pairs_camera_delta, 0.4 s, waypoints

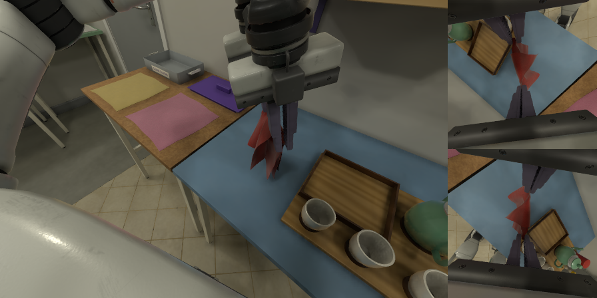R 113 -12 326, 28 63 72, 96 -23 -18, 9. L 107 -108 415, 28 64 71, -96 23 17, 2. Base. Camera 1186, 0 -68 -74

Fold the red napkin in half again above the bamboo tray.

R: position x=+66 y=-11 z=-9 rotation rx=+1.0 ry=-7.9 rz=-14.8 grip=-4 | L: position x=+30 y=-5 z=-13 rotation rx=+0.6 ry=-7.7 rz=-14.8 grip=-1 | base forward=+0 left=+0 turn_left=+0.0
